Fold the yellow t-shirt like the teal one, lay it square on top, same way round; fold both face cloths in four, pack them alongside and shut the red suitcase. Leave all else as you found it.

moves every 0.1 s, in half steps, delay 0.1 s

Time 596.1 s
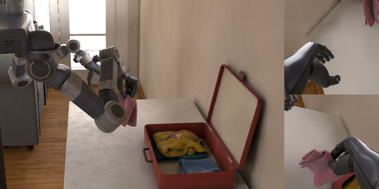C521 R484678705500600500562500579003t511542622i518560625m504561626r487556623l473555610e473665616 L451689760500600500400500503050t514485624i521421625m504420625r487421621l472418609e358675760

hold
hold
hold
R496498486500504500500
R495498471500508500500
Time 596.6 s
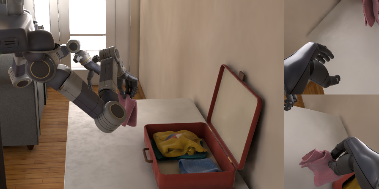C521 R484678705500600500562500579003t511542622i518560625m504561626r487556623l473555610e473665616 L451689760500600500400500503050t514485624i521421625m504420625r487421621l472418609e358675760

R493498453500512500500
R492498438500514500500e483514458
R493498423500518500500
R491498416500520500500
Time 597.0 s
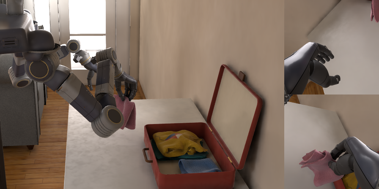C521 R483677694500600500569500572003t510542622i518560625m504561626r487556623l473555610e469669607 L451689760500600500400500503050t514485624i521421625m504420625r487421621l472418609e358675759

R492498414500522500500
R494498413498522499500
R498498415498522499500e460518450
R500498415499522502500e456516451
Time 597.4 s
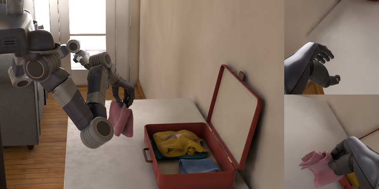C521 R482677675501600500580499560003t510542622i518560625m504561626r487556623l473555610e459674596 L451689760500600500400500503050t514485624i521421625m504420625r487421621l472418609e358675760

R502498414499522502500e450516455
R504498415498520499500
R506498415498520499500
R510500417498522499500
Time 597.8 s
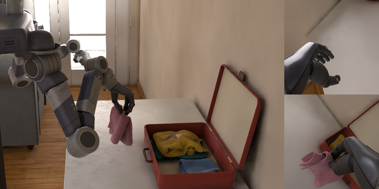C521 R483677656500600500589500546003t509542622i518559625m504561626r487556623l473555610e446679586 L451689760500600500400500503050t514485624i521421625m504420625r487421621l472418609e358675760

R512500417497520501500r502492497
R514500418499516502500e447502471
R516500417499514504500
R516498417499514504500t510531484m501487494
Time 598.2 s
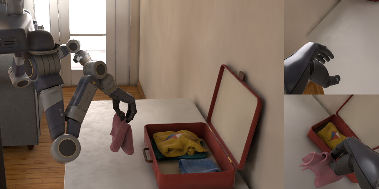C521 R485677641500600500594500535003t509542622i518559625m504561626r487555623l473555610e436680582 L451689760500600500400500503050t514485624i521421625m504420625r487421621l472418609e358675760

R518498417499516502500
R518500417497516501500
R518500417497514501500i502480492
R518500419499514504500e475492481
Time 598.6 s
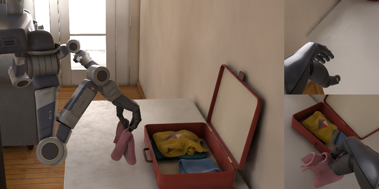C521 R489677620497600499597503523003t509542622i518559625m504561626r488555623l473555610e425681578 L451689760500600500400500503050t514485624i521421625m504420625r487421621l472418609e358675760

R515498427499512504500e483490477
R514498435499510502500m500486494l500499500e486492485
R511498451500510500500i499480491e491494490
R507500467t509532483
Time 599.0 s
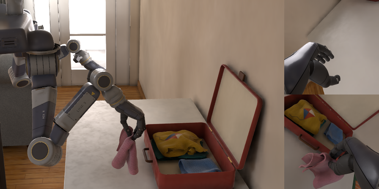C521 R493677605495600500599505514003t510541622i521558625m504560626r488554622l473555610e421679575 L451689760500600500400500503050t514485624i521421625m504420625r487421621l472418609e358675760

R508500484497502501500
R512502496
R519506500
R523508500499500502500
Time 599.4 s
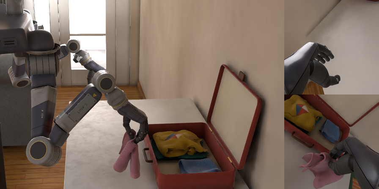C521 R496678602494600499599506512003t510541622i521558625m504560626r488554622l473554610e423678573 L451689760500600500400500503050t514485624i521421625m504420625r487421621l472418609e358675760

R530508500
R534510499501502503500
R536512500501502504500
R535512502499500504500
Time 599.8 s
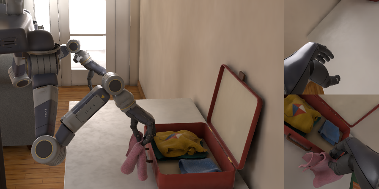C521 R502680602492600499599508512003t510541622i521558625m504560626r488554622l473554610e427676572 L451689760500600500400500503050t514485624i521421625m504420625r487421621l472418609e358675760

R535510502499500504500
R535510504499500504500
R537512504499500504500
R537512504501500504500
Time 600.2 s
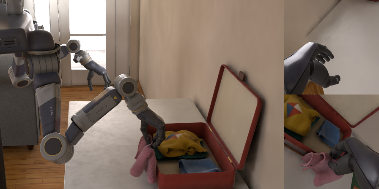C521 R510682602488599498599512512003t510541622i521558625m504560626r488554622l473554610e434673571 L451689760500600500400500503050t514485624i521421625m504420625r487421621l472418609e358675760

R535510504501500504500e532482494
R535512504499500504500e532482494
R535512504498500506500e532482499
R534514506500500506500
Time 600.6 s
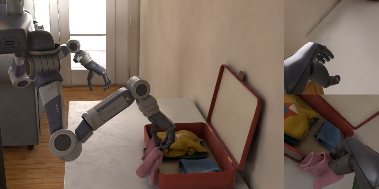C521 R519686603484599498598516512003t510541622i521558625m504560626r488553622l473554610e443669570 L451689760500600500400500503050t514485624i521421625m504420625r487421621l472418609e358675760

R534514506500500506500
R535514504498500506500
R535514504498502506500
R535516504499502508500
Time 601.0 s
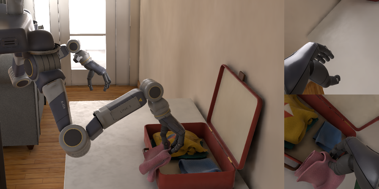C521 R527689604478598497597522512003t510541623i521558625m504560626r488553622l473554610e450665572 L451689760500600500400500503050t514485624i521421625m504420625r487421621l472418609e358675759

R532518505499500508500
R532518505500500506500
R531520502499500508500
R531522502497500509500
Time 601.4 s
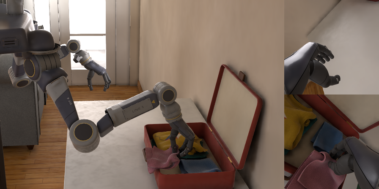C521 R535693605472596497595528511003t510541623i521558625m504560626r488553622l473554610e458662574 L451689760500600500400500503050t514485624i521421625m504420625r487421621l472418609e358675759

R530524504499500510500
R528524504499500510500
R528524504499500510500
R528524504499500510500
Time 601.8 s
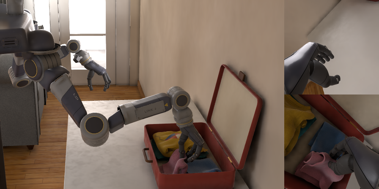C521 R541699606464593496592537511003t510541623i521558625m504559626r488553622l473554610e465658579 L451689760500600500400500503050t514485624i521421625m504420625r487421621l472418609e358675759

R526520505499500510500
R524516504497500508500
R516512501498500506500
R510508501499500504500
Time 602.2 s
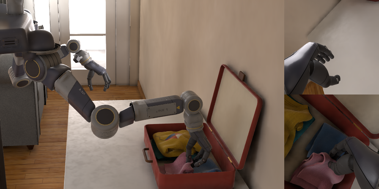C521 R547704607457590494589544511003t510540623i521557625m504559626r488552622l473554610e472653585 L451689760500600500400500503050t514485624i521421625m504420625r487421621l472418609e357675759

R504502501499500502500
R500498500t509534482
hold
hold
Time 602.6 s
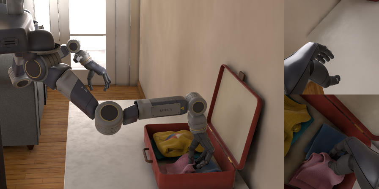C521 R548704607455589494589545511003t510540623i521557625m504559626r488552622l473554610e473652586 L451689760500600500400500503050t514485624i521421625m504420625r487421621l472418609e357675759

hold
hold
hold
R497498501
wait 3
R504502501
R506506500
R504504501t508526488i499485494m501489496r500498498l500501500
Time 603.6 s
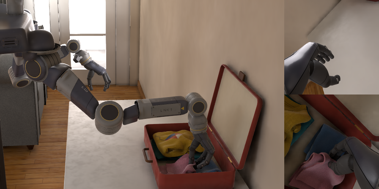C521 R549705607455589494589545511003t510540623i521557625m504559626r488552622l473554610e474652586 L451689760500600500400500503050t514485624i521421625m504420625r487421621l472418609e357675759

R502500501t506508497i500494498m500495498r500503499l500505500
Rt505496501i500501500m500499499r500506500
Rt505495501r500506501l500506500
Rt505496501r500505501
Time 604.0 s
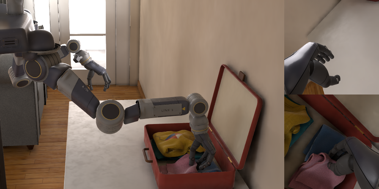C521 R550705607455589494589545511009t513536624i521559625m504559625r488558621l473559610e474652587 L451689760500600500400500503050t514485624i521421625m504420625r487421621l472418609e357675759

Rt504495501i500503500m500502500r500505500l500505500
Rt503496500m500503500r500503500
Ri500503500
Rt499499500i500501500
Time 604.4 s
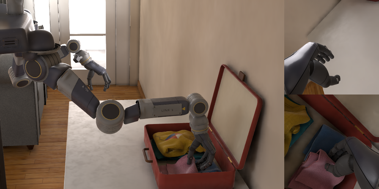C521 R550705607455589494589545511015t517531625i521562625m504561625r488562622l473564610e474652587 L451689760500600500400500503050t514485624i521421625m504420625r487421621l472418609e357675759

Rt498498500i500502500m500503500r500503500l500503500
Rt498499500
Rt499497500i500504500m500505500r500505500l500504500
Rl500503500
R500498500
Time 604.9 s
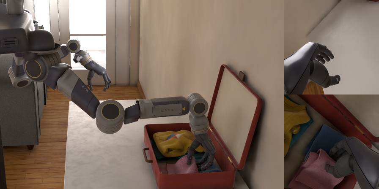C521 R550705607455589494589545511022t515528624i521565625m504565625r488566622l473568610e474652587 L451689760500600500400500503050t514485624i521421625m504420625r487421621l472418609e357675759

hold
Rt500497500i500503500m500503500r500503500l500503500
hold
Rt500497500
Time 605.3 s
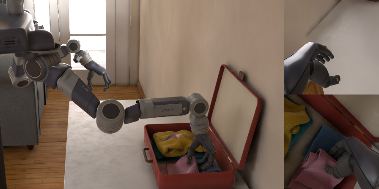C521 R550705607455589494589545511025t515527624i521567625m504567625r488568622l473569610e474652587 L451689760500600500400500503050t514485624i521421625m504420625r487421621l472418609e357675759

hold
Rt500496500i500503500m500503500r500503500l500503500
Rt500497500
hold
hold
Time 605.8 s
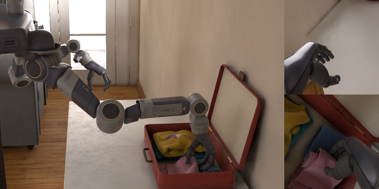C521 R550705607455589494589545511035t515522624i521572625m504572625r488573622l473574610e474652587 L451689760500600500400500503050t514485624i521421625m504420625r487421621l472418609e357675759

Rt500497500i500503500m500503500r500503500l500503500
hold
R500496500501500496500t500496500i500503500m500503500r500503500l500504500
R508490501502500488500t500496500i500503500m500503500r500503500l500504500
R515484501503500480500t500496500i500503500m500503500r500503500e488506481
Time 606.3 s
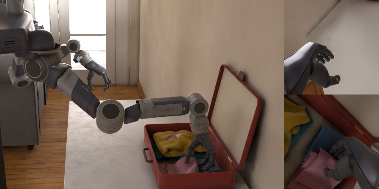C521 R550705607456590494589544511041t515519624i521575625m504575625r488576622l472577610e474652587 L451689760500600500400500503050t514485624i521421625m504420625r487421621l472418609e357675759

R514480503503500478500i500503500m500503500r500503500l500503500
R512476502503500478500t500498500
R510472501503500478500
R508470501502500477500i500501500r500501500
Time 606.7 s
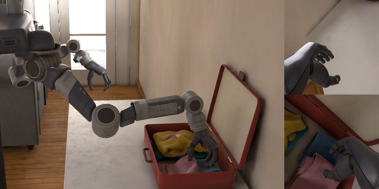C521 R554701608471596496595529512048t514515624i521578625m504579625r488579622l472581610e470654583 L451689760500600500400500503050t514485624i521421625m504420625r487421621l472418609e358675760

R506470500503500480500
R500472500503500486500
R496474499501500492500
R491476501
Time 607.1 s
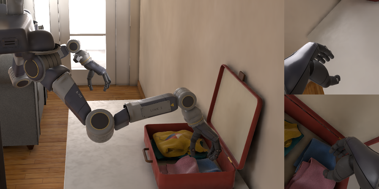C521 R556695608486599498598514512049t514515624i521579625m504579625r488580622l472581610e466657579 L451689760500600500400500503050t514485624i521421625m504420625r487421621l472418609e358675760

R487476500
R485474499
R481476500
R477476500
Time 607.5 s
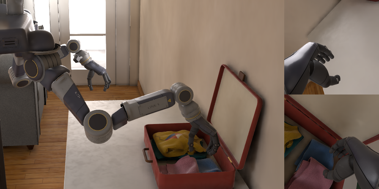C521 R554690608487599498598514512049t514515624i521579625m504579625r488580622l472581610e465657578 L451689760500600500400500503050t514485624i521421625m504420625r487421621l472418609e358675760

R473478499
R470478500
R468482500
R468484500e488500487
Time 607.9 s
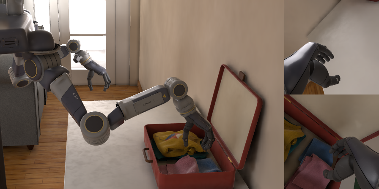C521 R548685608487599498598513512049t514515624i521579625m504579625r488580622l472581610e462658575 L451689760500600500400500503050t514485624i521421625m504420625r487421621l472418609e358675760

R475488500
R481492500
R489496500
hold
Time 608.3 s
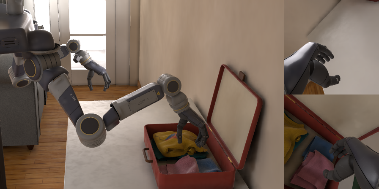C521 R544683608487599498598514512049t514515624i521579625m504579625r488580622l472581610e460658574 L451689760500600500400500503050t514485624i521421625m504420625r487421621l472418609e358675759

hold
hold
Rt505501500i500504500m500501500
Rt530517498i501519498m500513502r500505500l500501499
Rt550540486i503542490m500539499r499517500l497509498
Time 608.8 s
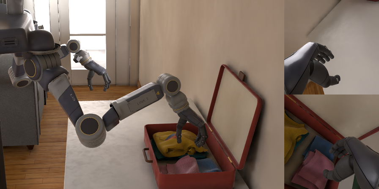C521 R543683608486599498598514512050t517515625i521581625m504580625r488580622l472581610e460658573 L451689760500600500400500503050t514485624i521421625m504420625r487421621l472418609e358675759

Rt549560468i505554476m501559488r497540494l493522492
Rt520568456i504543475m501556477r496553482l491530486
Rt489556461m501535478r496540481l491532478
Rt487530478i501509491m500515487l494519484
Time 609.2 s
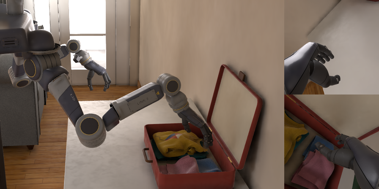C521 R543683608486599498598514512043t573583589i526638603m504643612r484628612l465607599e460658573 L451689760500600500400500503050t514485624i521421625m504420625r487421621l472418609e358675759

Rt488513491m500506494r499510491l497510490
Rt495503498r499508493l499503496
R494500500i500501499r500505495
R490504499501500498500
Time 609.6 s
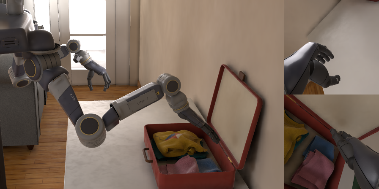C521 R543683608486599498598514512030t557603574i527643597m504653602r482644598l460622586e460659573 L451689760500600500400500503050t514485624i521421625m504420625r487421621l472418609e358675759

R486508497501500496500t499500500
R482512498500500494500
R476518496501500490500t499501500
R472520495501500490500t499501500
